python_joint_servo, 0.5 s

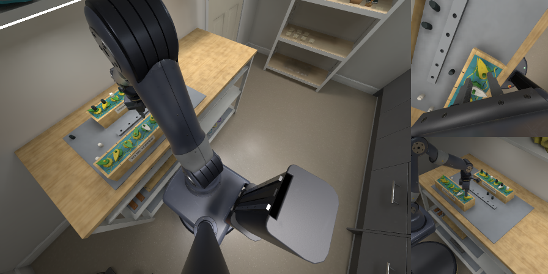R joints 12 25 98 0 56 33, 446 -79 130, 1 0 -100, -70 -71 0, 36. Torso joints 528. Base. Camera -23 100 674, 27 -39 -88, -82 -57 0
arm.servo_j([0.202, 0.443, 1.714, 0.001, 0.977, 0.578])
arm.gripper.move(0.036)
torso.move(0.528)
base.move(0.000, 0.000, 0.000)

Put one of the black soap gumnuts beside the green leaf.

arm.servo_j([-0.011, 0.563, 1.460, 0.028, 1.020, 0.501])
arm.gripper.move(0.033)
